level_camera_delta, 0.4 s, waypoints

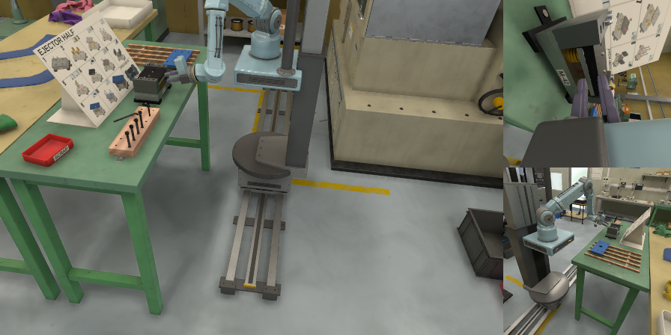R -304 693 1408, -95 29 12, -29 -96 4, 15. Base. Camera 1597, 3 63 78, 100 -4 0

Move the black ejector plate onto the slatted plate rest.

R491508501501500509500 B500500500
